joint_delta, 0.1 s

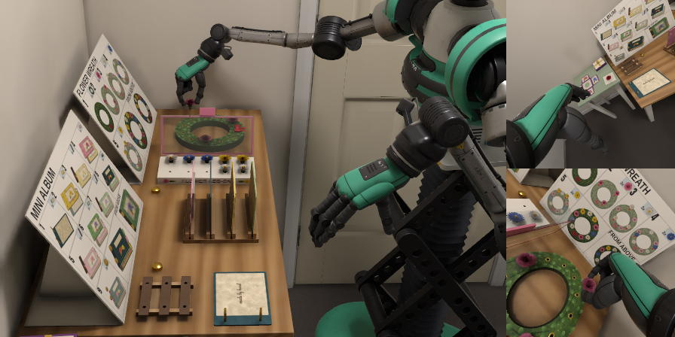R joints 45 40 -9 41 62 -61 -47, 585 -510 91, 0 2 -100, 96 26 0, 15, tips 15 26 124, 15 67 125, 6 45 63, -10 42 56, -22 42 51. L joints 1 45 45 121 59 -104 -4, 360 473 326, 0 0 -100, -100 0 0, 96, tips 15 12 123, 21 -106 124, 4 -106 125, -13 -107 122, -28 -104 102. Torso joints 328. Base. Camera 630 1263 924, -12 -85 -52, -99 12 3

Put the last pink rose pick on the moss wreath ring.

R534481502402507533426485t501510497i501489497m500500500r500500500l501499501 B500500500
